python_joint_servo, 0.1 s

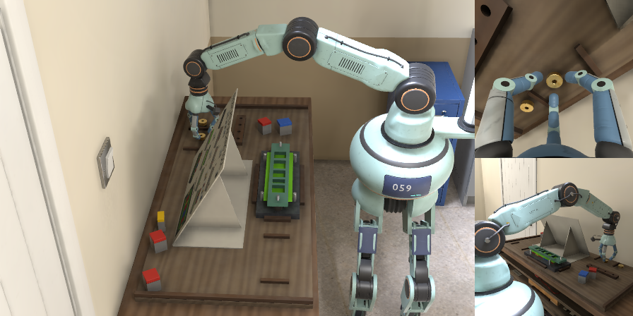R joints 97 62 54 8 65 -26, -103 -672 48, 0 -1 -100, 26 -96 1, 42, tips 0 -29 147, 25 15 146, -25 14 147. Torso joints 287. Base. Camera 1689 -372 1165, -82 -8 -56, -8 100 -3
arm.servo_j([1.698, 1.080, 0.942, 0.142, 1.130, -0.455])
arm.gripper.move(0.042)
arm.move_thumb(0.000, -0.029, 0.147)
arm.move_index(0.025, 0.015, 0.146)
arm.move_middle(-0.025, 0.014, 0.147)
torso.move(0.287)
base.move(0.000, 0.000, 0.000)

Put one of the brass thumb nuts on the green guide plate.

arm.servo_j([1.694, 1.097, 0.940, 0.144, 1.113, -0.455])
arm.move_thumb(0.000, -0.029, 0.146)
arm.move_middle(-0.025, 0.015, 0.147)
